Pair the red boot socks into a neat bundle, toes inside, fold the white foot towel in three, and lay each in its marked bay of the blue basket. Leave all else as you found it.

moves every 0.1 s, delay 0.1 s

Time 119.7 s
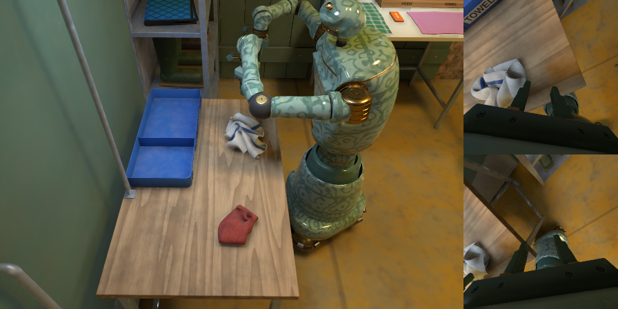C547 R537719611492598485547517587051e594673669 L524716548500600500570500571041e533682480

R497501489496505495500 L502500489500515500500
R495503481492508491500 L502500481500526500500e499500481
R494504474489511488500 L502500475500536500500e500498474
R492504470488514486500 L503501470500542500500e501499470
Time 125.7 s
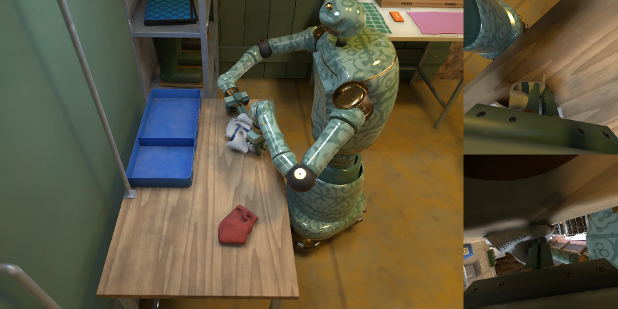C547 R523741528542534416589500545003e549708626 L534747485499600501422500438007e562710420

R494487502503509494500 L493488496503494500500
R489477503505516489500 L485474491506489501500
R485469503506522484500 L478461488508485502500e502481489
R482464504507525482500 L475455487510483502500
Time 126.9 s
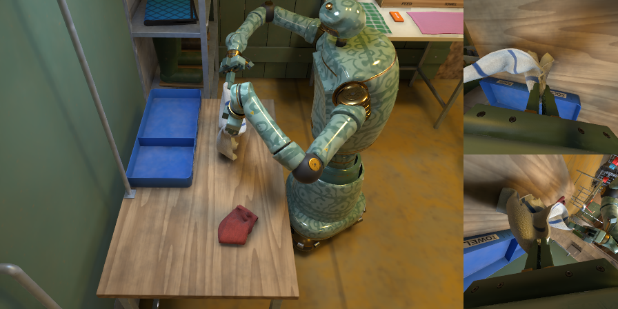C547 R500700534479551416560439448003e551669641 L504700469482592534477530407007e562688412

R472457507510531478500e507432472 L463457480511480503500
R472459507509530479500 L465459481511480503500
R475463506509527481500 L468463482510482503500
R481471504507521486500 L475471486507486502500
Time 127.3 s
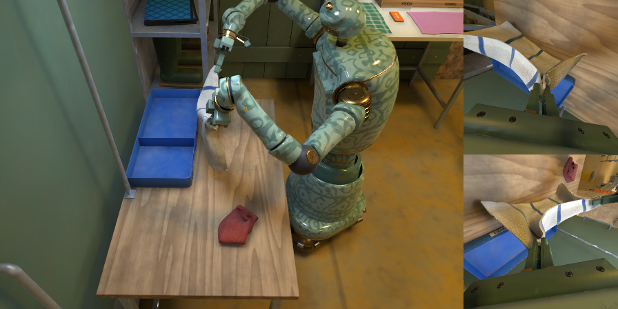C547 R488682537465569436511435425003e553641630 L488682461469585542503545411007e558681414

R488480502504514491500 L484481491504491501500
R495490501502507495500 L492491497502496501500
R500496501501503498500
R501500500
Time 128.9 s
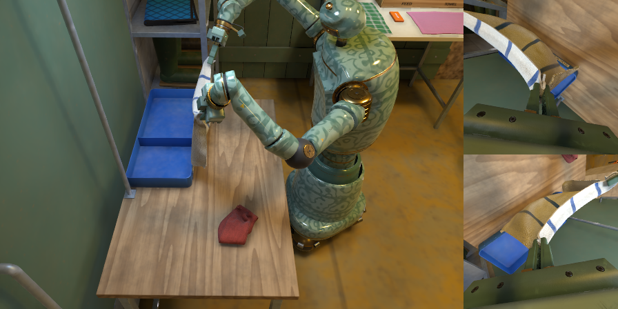C547 R484675538463576446489439421003e554632620 L482675458463582543513551415007e555677417

hold
hold
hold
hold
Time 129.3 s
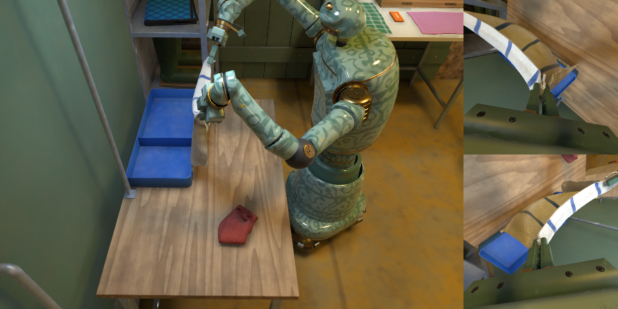C547 R484675538463576446489439421003e554632620 L482675458463582543513551415007e555677417

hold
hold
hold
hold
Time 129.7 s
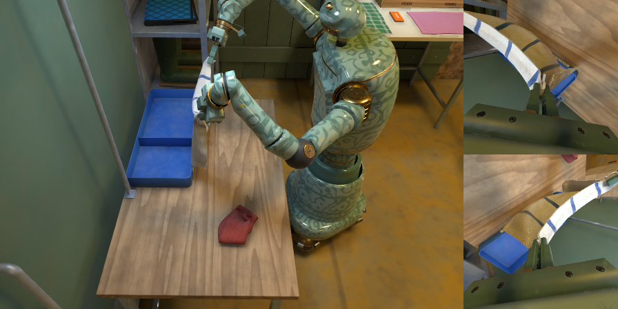C547 R484675538463576446489439421003e554632620 L482675458463582543513551415007e555677417

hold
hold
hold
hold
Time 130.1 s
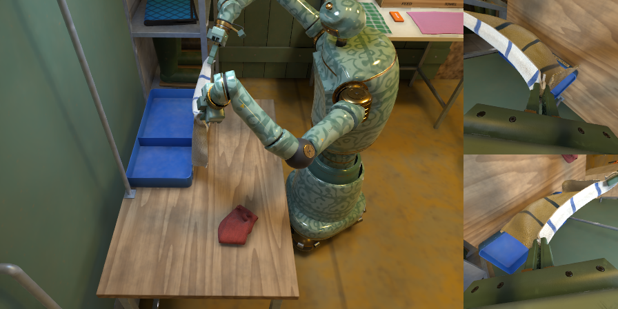C547 R484675538463576446489439421003e554632620 L482675458463582543513551415007e555677417

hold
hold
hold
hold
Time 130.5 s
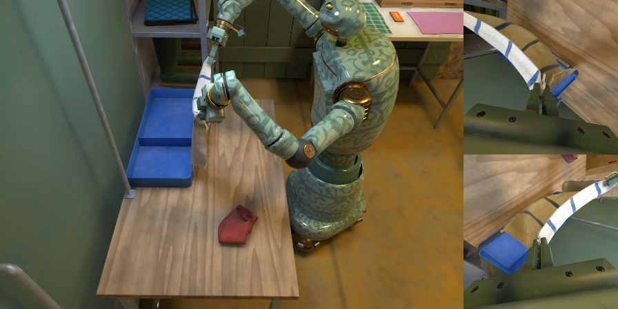C547 R484675538463576446489439421003e554632620 L482675458463582543513551415007e555677417

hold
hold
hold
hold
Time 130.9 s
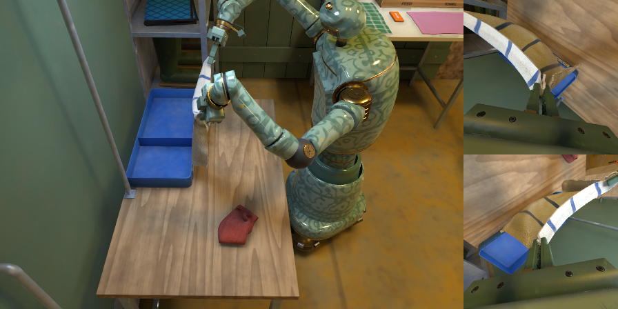C547 R484675538463576446489439421003e554632620 L482675458463582543513551415007e555677417

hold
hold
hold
R504506501 L504506500
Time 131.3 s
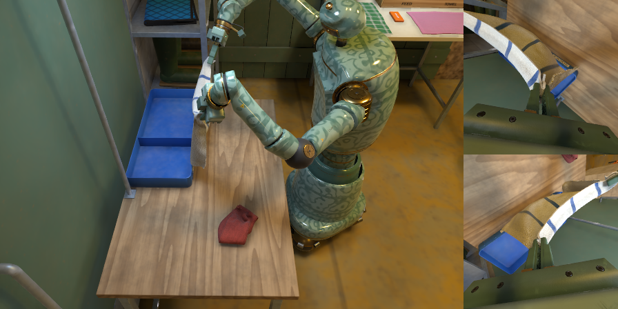C547 R484675538463576446489439421003e554632620 L482675458463582543513551415007e555677417

R508514501501499500500 L508514500499501500500
R515523500502499500500 L515524500498502500500
R522531500503498499500 L522531500497503499500
R531534500504497497500 L531534500496503496500
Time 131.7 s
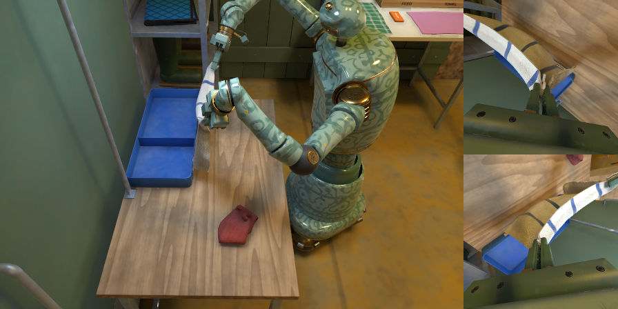C547 R488683538464577447490441420003e554633622 L487683458464583542511549413007e558681414

R538534501505496495500 L539534500495504494500
R544533502506496493500e505494501 L544534500495505492500
R547532501507496491500 L547533500494505491500
R549532500508495491500 L549532500493506490500
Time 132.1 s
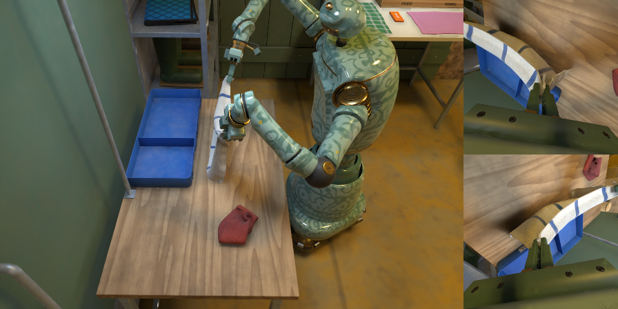C547 R505698538474583451490447416003e556632624 L503698458473589537510541409007e570686406

R548532501508495491500 L548532500493506489500
R546533502508495491500 L547534500492506489500
R544535501509494492500 L545537500492506491500
R540537501509493494500 L542540500492507493500
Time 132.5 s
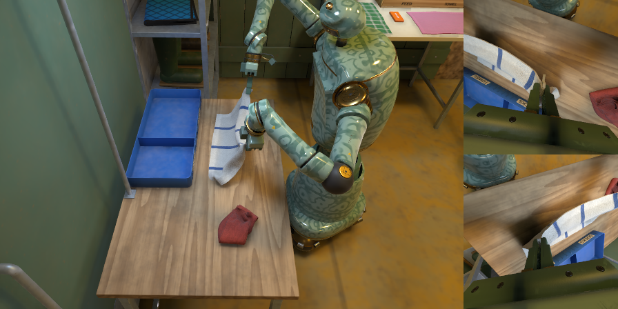C547 R525713537489591460490458410003e555631621 L523713457489595528507528404007e581685400

R537538500509493496500 L538542499491507494500
R534538501508494496500e491499468 L534542500491506495500
R528534501507496497500e493498468 L529538500493505496500
R520527501506498499500e494500473 L521532500495503497500
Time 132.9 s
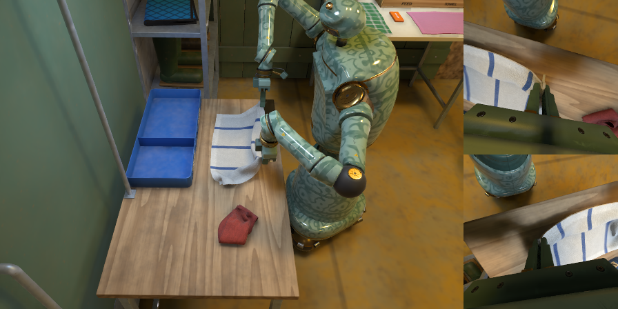C547 R539728537497595469496469405003e551631610 L537729457497599517501517401007e589686397

R513521500504499500500e495502478 L513527500496501499500
R508514500e497502484 L508520500
R505509500501500500500e498501490 L505512500499500500509
R503504501501500500500e499501495 L503505500
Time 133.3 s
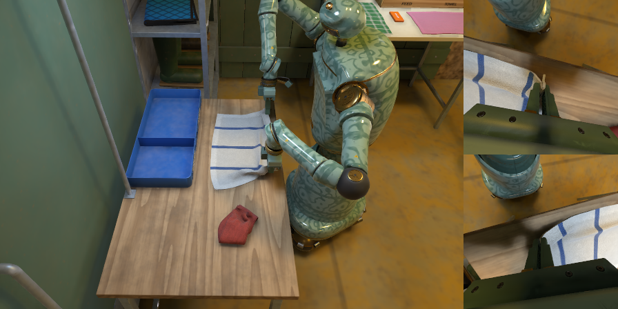C547 R545738537499597475498475403003e549631600 L544742457500599511498511401007e592687397

Re500500498
hold
L500499501500501500516
hold
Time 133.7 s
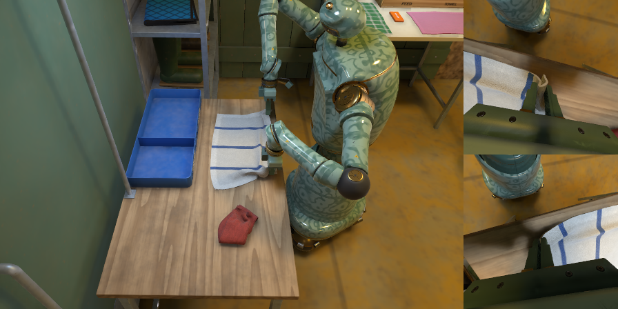C547 R546739537499597475498475403003e549631599 L544743457500599511498511401029e592687397

R500500500 L500498500499500500500
L499491499497499500500
L497482500496500500500
L490473506494500500500
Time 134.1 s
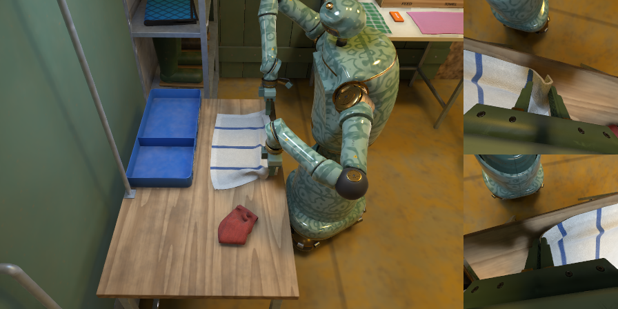C547 R546739537499597475498475403003e549631599 L544740457500600508498508400032e591688397

L483468515493500499506
L474473531495500499500
L467480547497500500500
L465490556
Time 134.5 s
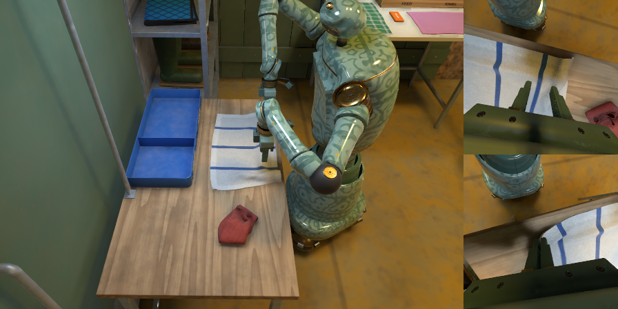C547 R546739537499597475498475403003e549631598 L535728466500600501498501400038e575691404

L466497560
L467502561
L467505562500500501503
L468507563e464510560
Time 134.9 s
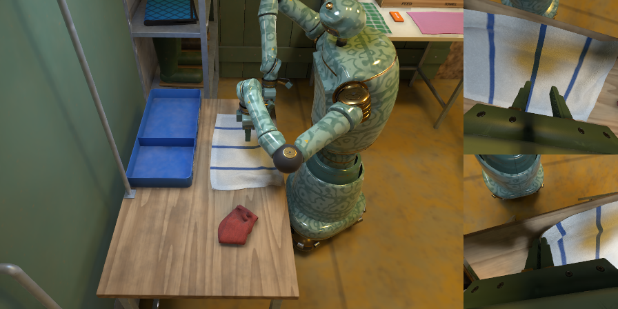C547 R545739537499597475498475403003e549631599 L522727489501600500498500400038e550692425

L468507563e471511563
L467507563e478510565
L467507563
L468507562
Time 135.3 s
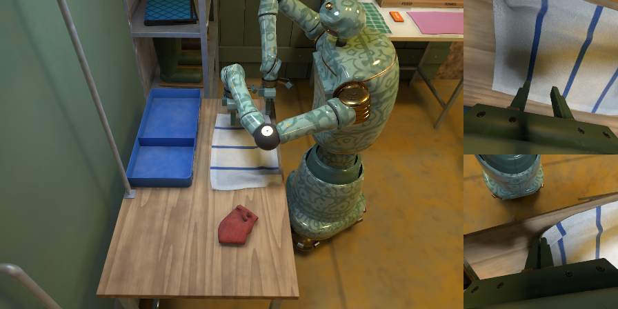C547 R546739537499597475498475403003e549631599 L507730520501600499498499400041e537694453

L470507558501500502500
L477506546
L484504530
L491502515
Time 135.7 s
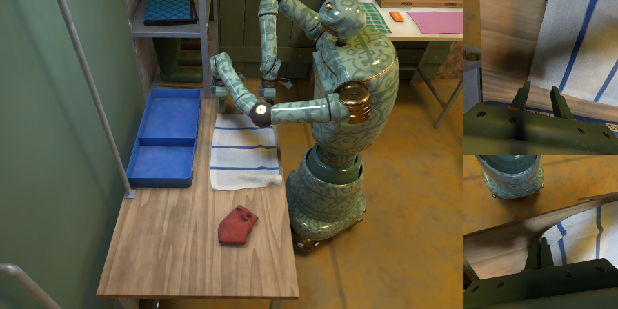C547 R545739537499597475498475403003e549631599 L496732542501600499498499400041e535694482

hold
hold
hold
hold
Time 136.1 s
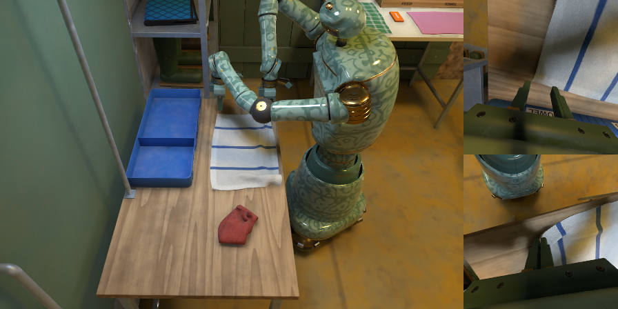C547 R546739537499597475498475403003e549631599 L495733544500600500498500400041e536694487

hold
L500500500
hold
L500500500
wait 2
L502506501499501500500
L503513502497502500497
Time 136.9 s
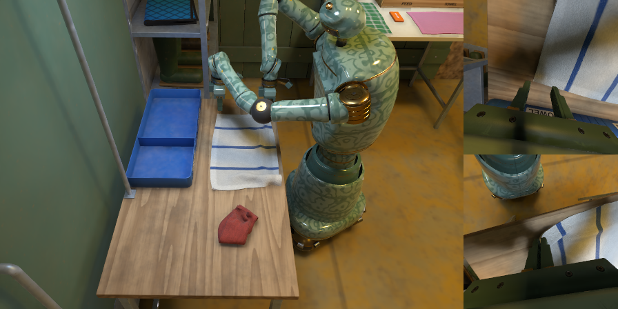C547 R545739537499597475498475403003e549631599 L494733544500600500498500400041e536694487

L504520503496504500500
L505523503495505501500
L504523502
L502520501499501500500
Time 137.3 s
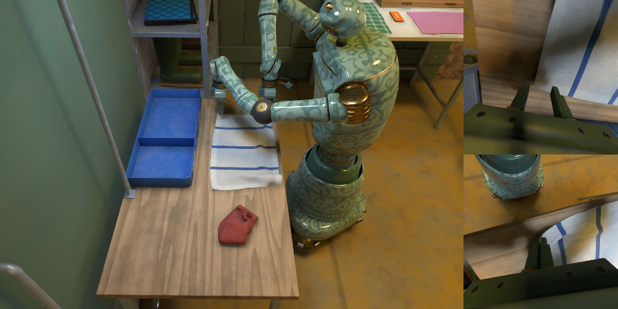C547 R545739537499597475498475403003e549631599 L496741545500600494493494400041e537698490

L501515500
L500510500500500500491
L500505497501500500500
L501503495502500500490
